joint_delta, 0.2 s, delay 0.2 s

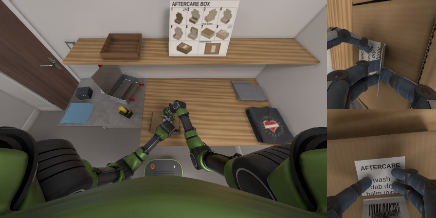R joints -15 7 83 38 -77 106, 501 -39 96, 1 0 -100, -9 -100 0, 29, tips 0 -23 145, 12 23 146, -12 23 146. L joints -44 -4 96 -2 -90 39, 436 -34 106, 68 -6 -73, -73 6 -68, 0, tips 0 4 141, 12 -7 144, -12 -7 144. Torso joints 778. Base. Head 0 60. Camera 96 -1 967, 50 0 -87, 0 -100 0

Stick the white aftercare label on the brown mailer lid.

R501502487502504494501t500499500i500500501m500500501 L503503507501489497501t500503500i500497500m500497500 B500500500 E499500
